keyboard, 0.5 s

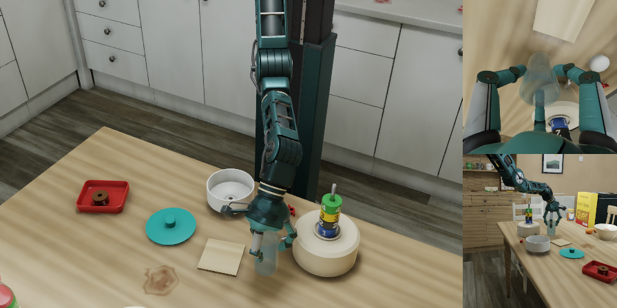R 69 914 787, 0 100 0, 49 0 87, 52, tips 0 -34 153, 30 17 152, -30 17 152. Camera 1009, -1 63 78, 100 1 0

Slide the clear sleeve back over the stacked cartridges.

> d27 r107 w10 q4 x15
